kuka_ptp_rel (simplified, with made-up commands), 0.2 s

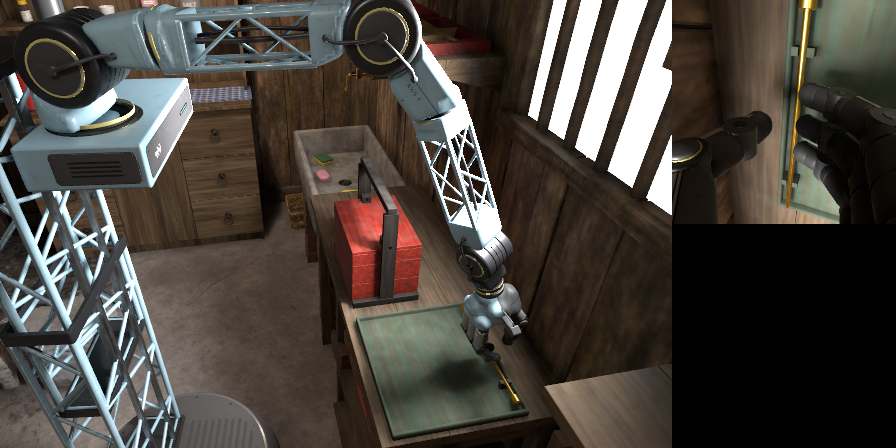R joints 6 80 -3 77 47 9 120, 850 -90 100, 29 4 -96, -95 -14 -29, 21, tips 0 -23 176, 30 21 178, 0 21 178, -30 21 178. Torso joints 888. Base. Camera 449 -827 937, 4 83 -56, 100 -5 -1

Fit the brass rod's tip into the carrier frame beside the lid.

PTP_REL {A1 0.06, A2 2.13, A3 -0.03, A4 -2.09, A5 0.12, A6 0.03, A7 -0.08}
GRIP(21.2)
